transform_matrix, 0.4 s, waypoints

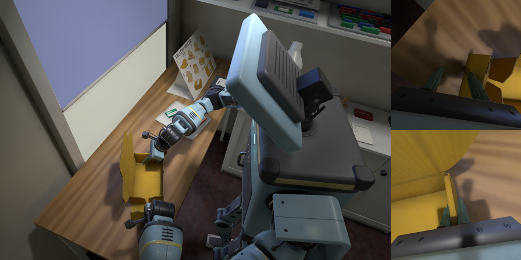R 497 -143 24, 55 13 -82, 22 -98 -1, 9. L 413 169 44, 34 -7 -94, 23 -96 16, 56. Base. Camera 256 494 987, 3 -67 -74, -99 -14 8
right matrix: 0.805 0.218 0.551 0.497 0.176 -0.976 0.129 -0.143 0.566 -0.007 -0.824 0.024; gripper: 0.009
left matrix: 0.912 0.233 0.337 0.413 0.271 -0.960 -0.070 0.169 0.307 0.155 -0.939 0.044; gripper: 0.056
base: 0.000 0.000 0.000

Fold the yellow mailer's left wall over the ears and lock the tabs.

right matrix: 0.791 0.219 0.571 0.498 0.170 -0.976 0.138 -0.142 0.587 -0.012 -0.809 0.014; gripper: 0.006
left matrix: 0.928 0.238 0.286 0.413 0.213 -0.970 0.115 0.168 0.305 -0.045 -0.951 0.015
base: 0.000 0.000 0.001
